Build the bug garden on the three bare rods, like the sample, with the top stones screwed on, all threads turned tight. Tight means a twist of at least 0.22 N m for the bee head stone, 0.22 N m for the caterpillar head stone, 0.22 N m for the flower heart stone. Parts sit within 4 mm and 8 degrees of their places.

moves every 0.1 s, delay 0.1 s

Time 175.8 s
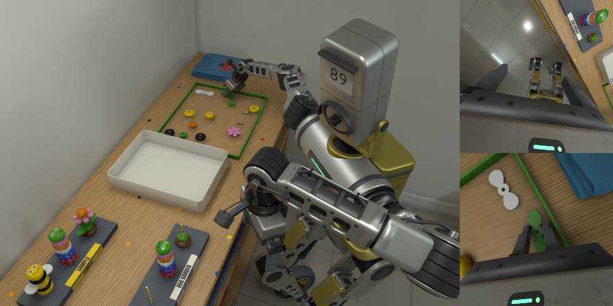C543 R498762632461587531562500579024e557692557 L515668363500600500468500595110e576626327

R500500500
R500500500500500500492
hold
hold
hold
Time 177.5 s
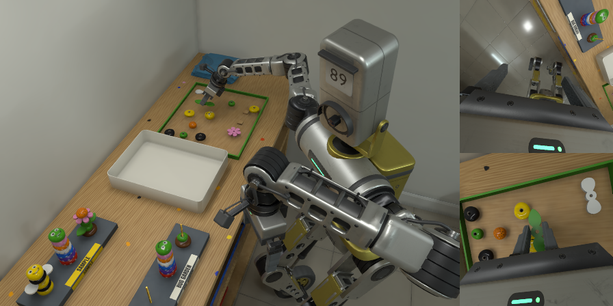C543 R471749595453587516531499595024e561681559 L515668363500600500468500595110e576626327

R476493450499488500500e491496501
R477494449500488500500e491498500
R478493448500487500500e490501500
R480493448500488500500
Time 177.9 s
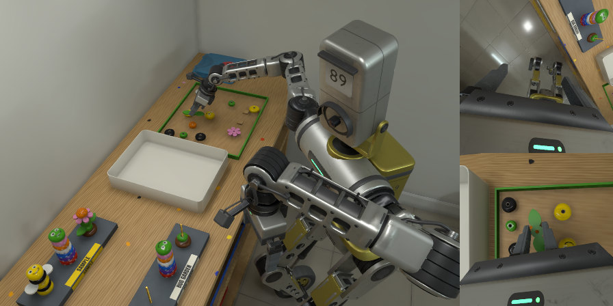C543 R460745573450587506512500599024e557680559 L515668363500600500468500595110e576626328

R483494447500488500500
R485494447499487500500
R487493447499487500500
R489493446500487500500
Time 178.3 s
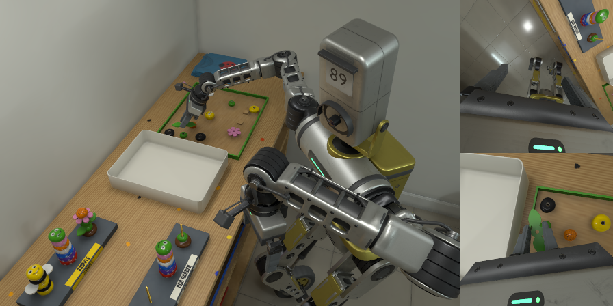C543 R453743550450587497493500600024e551679559 L515668363500600500468500595110e576626327

R491493445500487500500
R493494445500487500500e481502497
R494494445499487500500e479503496
R496494444499487500500e477501495
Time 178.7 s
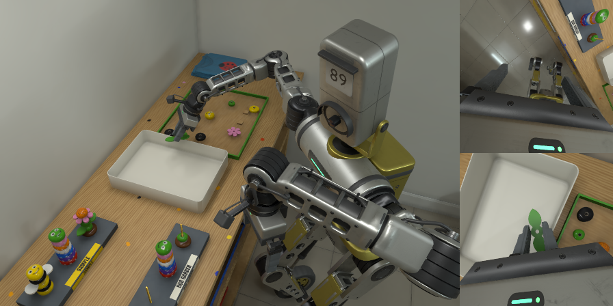C543 R449740525452587487474500596024e543679558 L515668363500600500468500595110e576626327

R498493444500487500500
R500493444500487500500
R503493445500486500500
R505494445500486500500
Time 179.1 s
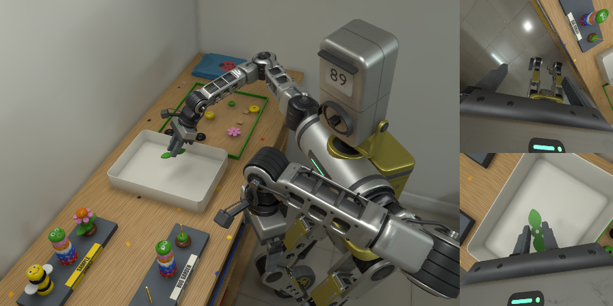C543 R449737501455587478455500589024e533679556 L515668363500600500468500595110e576626327

R506493445499486500500
R508493445499486500500
R511493445500486500500
R513493446500486500500
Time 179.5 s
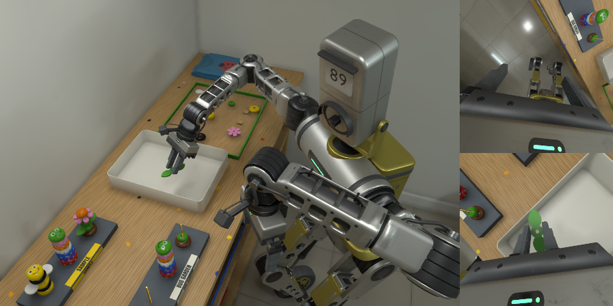C543 R452734476461587468437500578024e520678550 L515668363500600500468500595110e576626327

R515493447500485500500e471495480 Le501500500
R517493447500485500500e471494479
R520492448500485500500e472496477
R522494449500484500500e473497475
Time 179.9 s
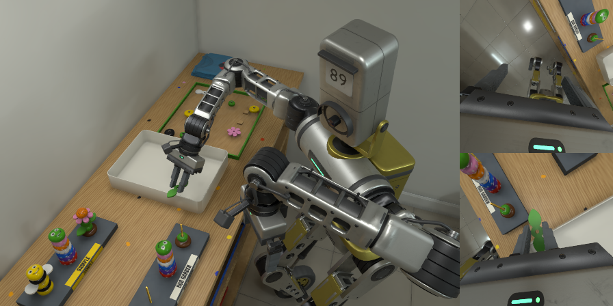C543 R459731453469587461421499562024e507677541 L515668363500600500468500595110e576626328

R523494450499484500500e474494471
R524494452499485499500
R520497461500487500500
R514503473500491500500
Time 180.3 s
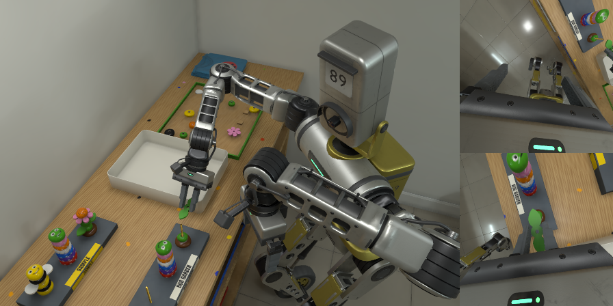C543 R469728431479587455409500542024e495675529 L515668363500600500468500595110e576626328

R507506486
R502506496499499500500
R500504500
hold
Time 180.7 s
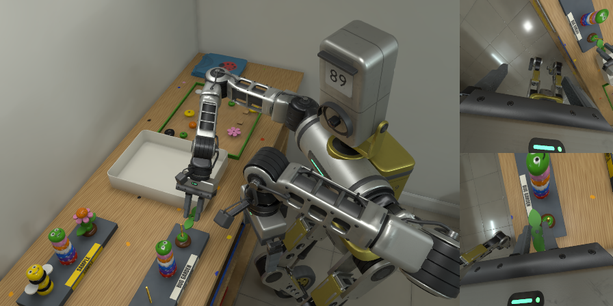C543 R472730426482586453407500536024e491675523 L515668363500600500468500595110e576626328

hold
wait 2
R494501499
R489501497
R485502494
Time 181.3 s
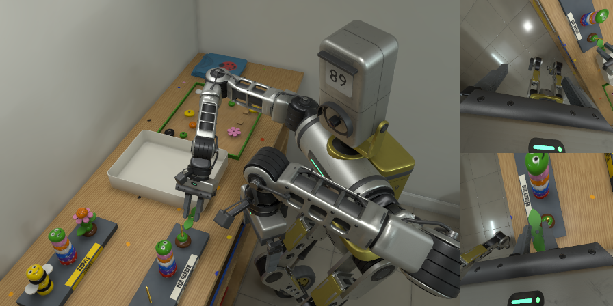C543 R471731426482586453407500536024e491676523 L515668363500600500468500595110e576626328

R483503494
R486504495
R490505497
R495505498
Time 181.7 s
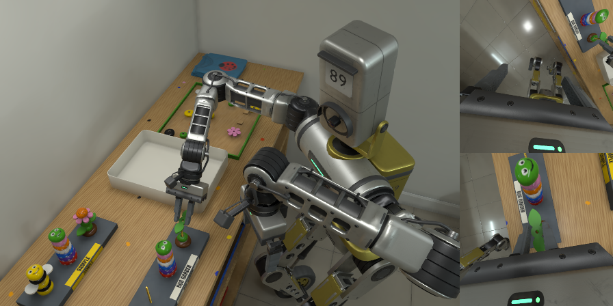C543 R465732424482587453407500536024e490677520 L515668363500600500468500595110e576626328

R498504499
R499504500
R500505500
R500505500
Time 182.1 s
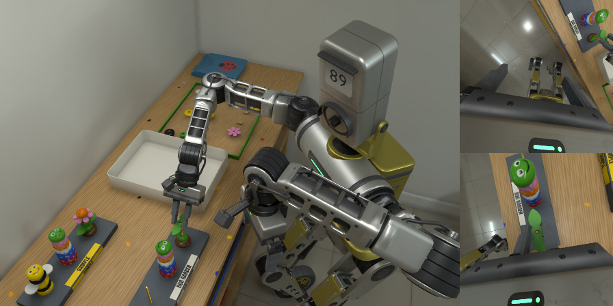C543 R463734423482586453407500536024e489678519 L515668363500600500468500595110e576626328

R500506500
R500510500
R500515500
R500520500
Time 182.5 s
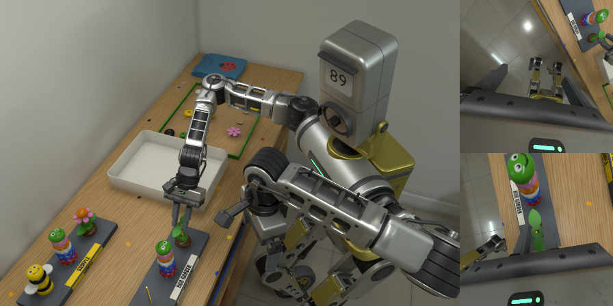C543 R463737423482586453407500536024e489679519 L515668363500600500468500595110e576626328

R500523500
R500521500e499504498
R500515500e499501498
R500507500e500504499
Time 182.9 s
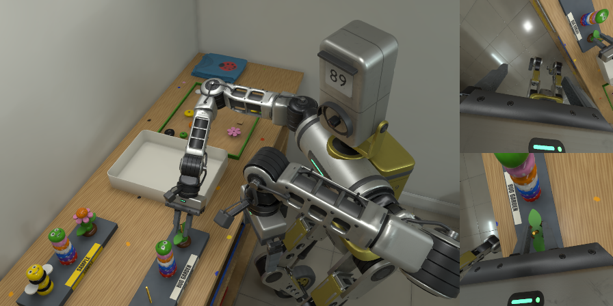C543 R463746423482586453407500536024e489682518 L515668363500600500468500595110e576626328

R500504500e500502500
hold
hold
hold
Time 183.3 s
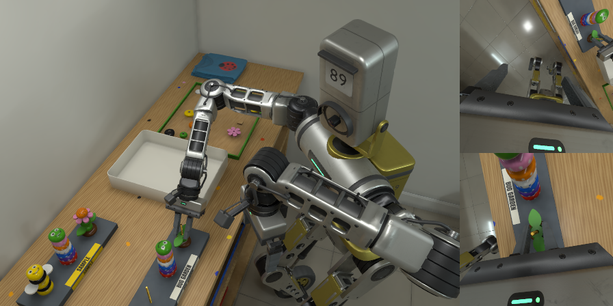C543 R463748423482586453407500536024e488683517 L515668363500600500468500595110e576626328

R500500500501500500510
R500500500501500500509
R500500500500500500500
hold
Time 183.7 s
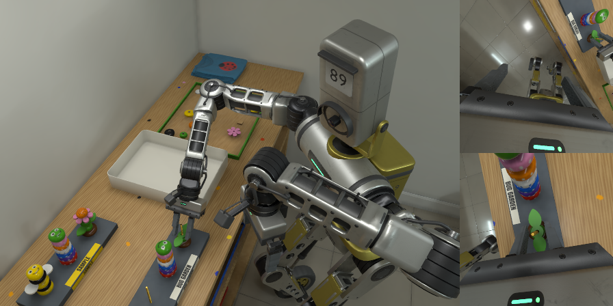C543 R463748423482587454407500536033e488683517 L515668363500600500468500595110e576626328

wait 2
R500493500
R500484500
R500469500
R499460504500500500509
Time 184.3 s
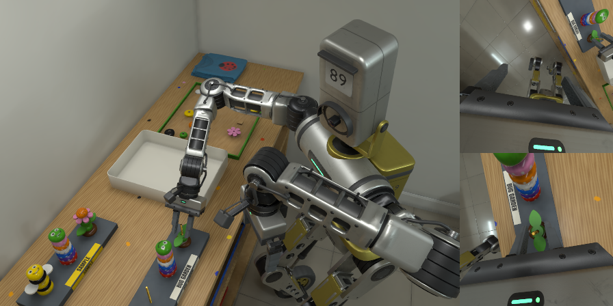C543 R463745423482587453407500536033e488681517 L515668363500600500468500595110e576626328

R495466517500503500500
R492479533500507500500
R489492544500510500500
R489501550500510500500
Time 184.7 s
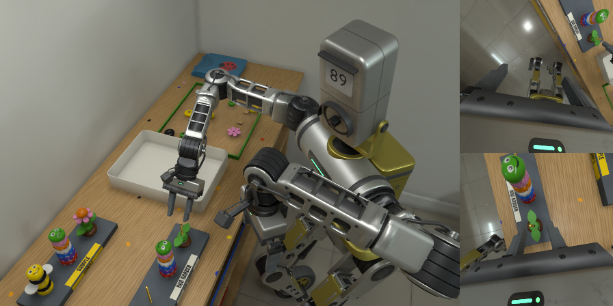C543 R461731431479587454409500541042e493676525 L515668363500600500468500595110e576626328

R489505552500510500500
R490506553500511499500
R492506553500511499500
R494506553500510500500
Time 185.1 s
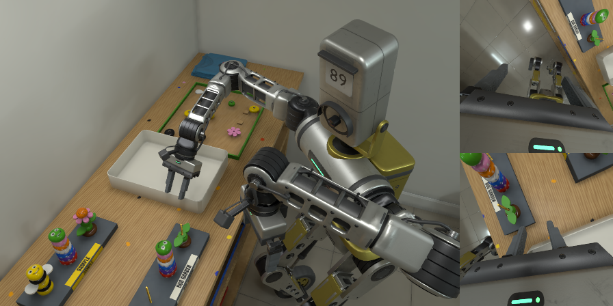C543 R457732453473586458417500555042e505678540 L515668363500600500468500595110e576626328

R496506553501510500500
R497506553501510500500
R499505554500510500500
R500505554500510500500
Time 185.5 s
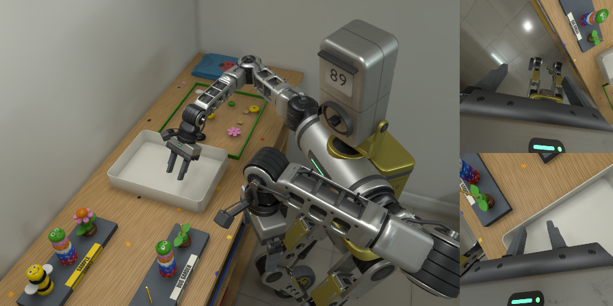C543 R454735477466587463426500567042e521679551 L515668363500600500468500595110e576626328

R502505553500510500500
R504506553500510500500e535502511 Le500500500
R505505554501509500500e534503509
R506505553501509500500e532502506
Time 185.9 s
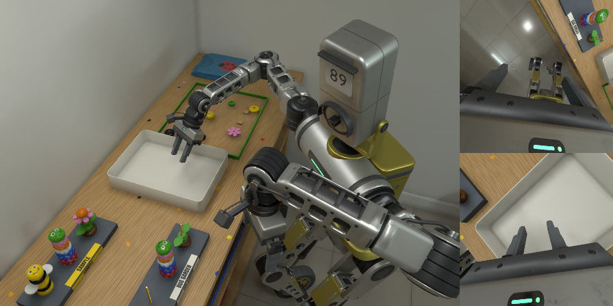C543 R455737500461587468437500578042e537679557 L515668363500600500468500595110e576626328

R509506553500510500500e532500505
R510505552500510500500e530501503
R511504552500509500500e526502501
R513505552500509500500e525503500
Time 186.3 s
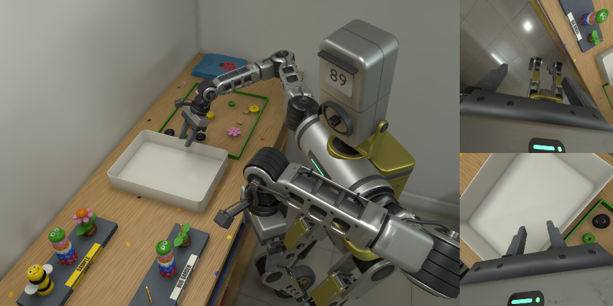C543 R459739524457586474449500586042e551679559 L515668363500600500468500595110e576626328

R515505552500509500500
R516505551501509500500
R517505550501509500500
R519505550500509500500
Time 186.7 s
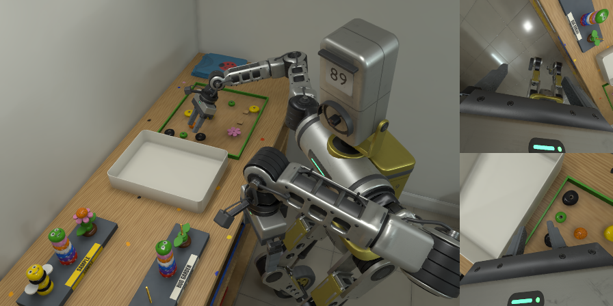C543 R465742547454586481461500592042e562680559 L515668363500600500468500595110e576626327

R521505550500509500500e519505497
R522505549500510500500e516507497
R524505548500510499500e514506497
R526505547500509499500
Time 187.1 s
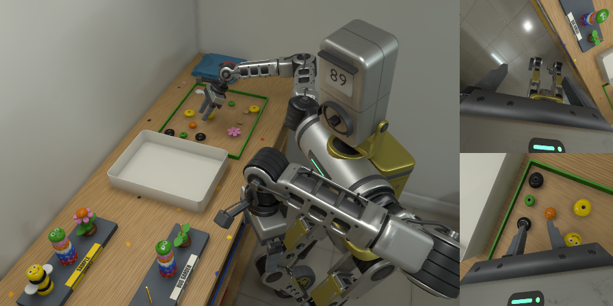C543 R474744569451586487475500597042e569682558 L515668363500600500468500595110e576626327

R527505546501509500500
R529506545501509500500
R530506544500509500500
R531506544500509500500e505509498
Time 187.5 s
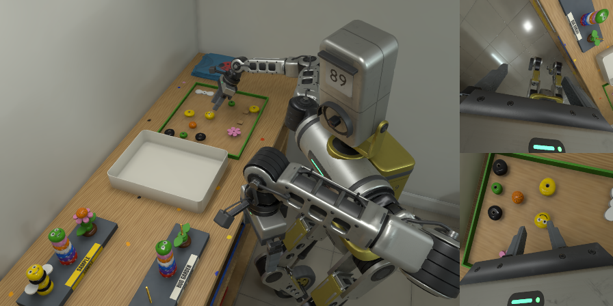C543 R486746589450587494488500599042e574683556 L515668363500600500468500595110e576626328

R530506544500509500500e502510498
R529507541500509500500e499508499
R521513529501506500500e495510501
R511517517501504500500
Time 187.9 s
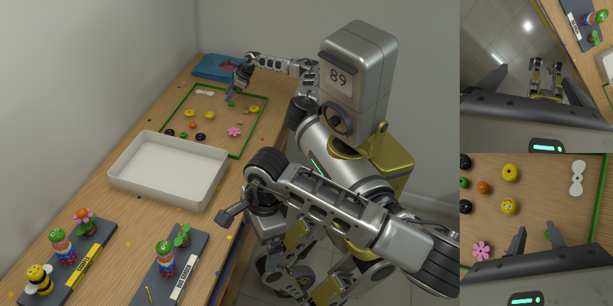C543 R500749608450586500502501600042e575687556 L515668363500600500468500595110e576626328

R504515507
R501509502
hold
R499501500
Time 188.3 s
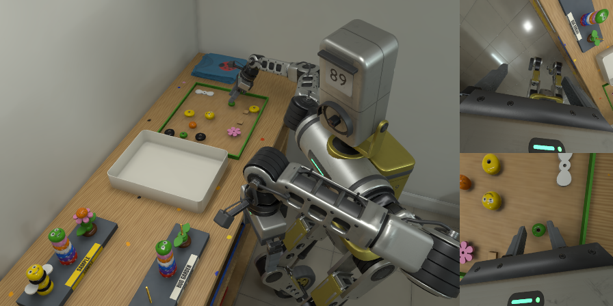C543 R503755613450586503505500600042e574691556 L515668363500600500468500595110e576626328

hold
hold
hold
R500504500
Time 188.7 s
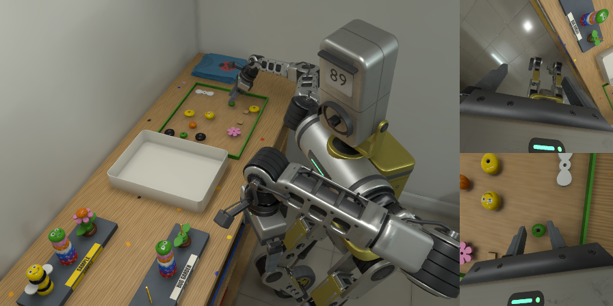C543 R503755613450586503505500600042e573691556 L515668363500600500468500595110e576626328

R499509501
R499513501
R500514500
R500511500
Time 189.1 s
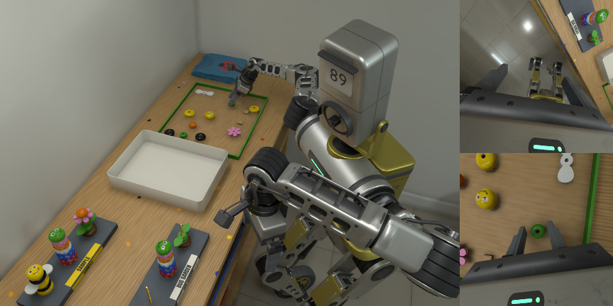C543 R502759613450586503505500600042e572692556 L515668363500600500468500595110e576626328

R500507500
R500504500
hold
hold
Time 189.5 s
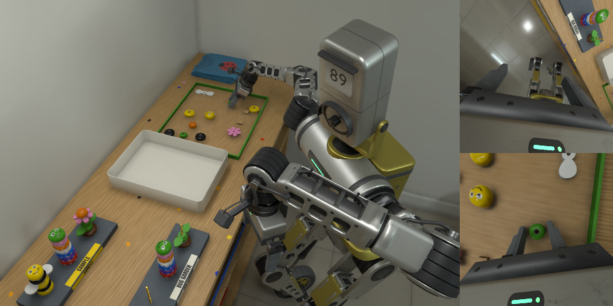C543 R502762613450586503505500600042e571694556 L515668363500600500468500595110e576626328

R500500500500500500492
hold
R500500500500500500492
R500500500500500500492
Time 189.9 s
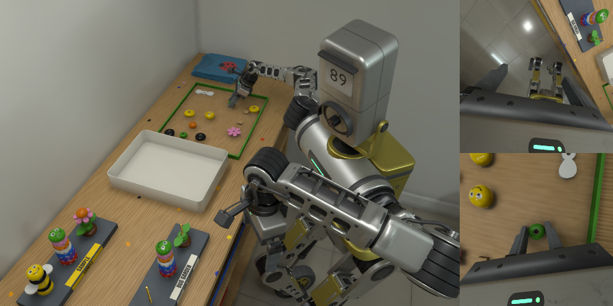C543 R502762613450586503505500600032e571694556 L515668363500600500468500595110e576626328

hold
hold
R500500500500500500492
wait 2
R500492500
R498485498
R489480489500498500500
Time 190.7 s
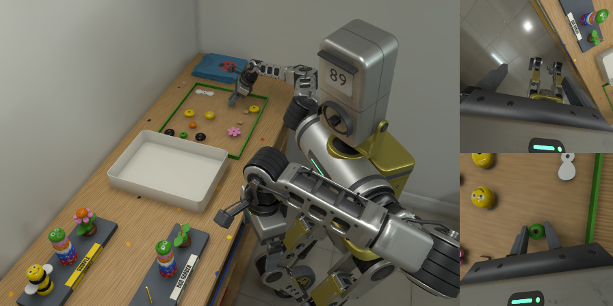C543 R502760613450586503505500600032e571693556 L515668363500600500468500595110e576626328

R478479479500496500500
R469482470500495500500
R465487464499494500500e497492501
R465490460499493500500e494493502
